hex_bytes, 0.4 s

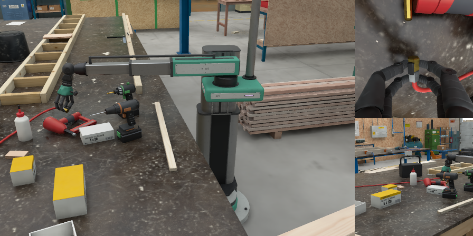R -690 819 1864, -22 96 -16, -45 -24 -86, 15, tips 19 -16 145, 18 16 144, -18 15 144, -18 -16 146. Camera 856, 0 43 90, 100 0 0

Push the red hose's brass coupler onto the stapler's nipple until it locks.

8C77DB7E2800800800FF0800800800800800800800800800800800800
